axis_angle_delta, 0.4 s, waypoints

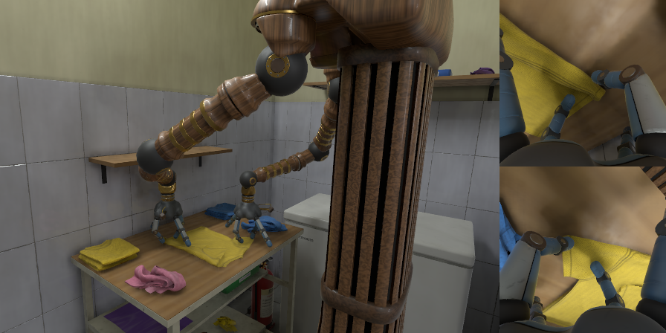R 470 -175 20, 0 0 -100, 19 98 0, 48, tips 0 -34 179, 146 0 157, 0 34 179, -146 0 158. L 735 66 32, 1 -2 -100, 11 99 -2, 48, tips 0 34 179, 145 0 159, 0 -33 179, -141 0 162. Base. Camera -284 890 592, 57 -81 -17, -82 -58 3

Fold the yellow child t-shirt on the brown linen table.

right position: 0.0 0.0 0.0; gripper: 4.9; thumb: 0.0 0.0 0.1; index: -0.1 0.0 0.0; middle: 0.0 0.0 0.0; ring: 0.0 0.0 0.0
left position: 0.0 0.0 -1.0; gripper: 4.8; thumb: 0.0 0.0 0.0; index: 0.2 0.0 -0.2; middle: 0.0 0.0 0.0; ring: -0.5 0.0 -0.4
base: 0.0 0.0 0.0
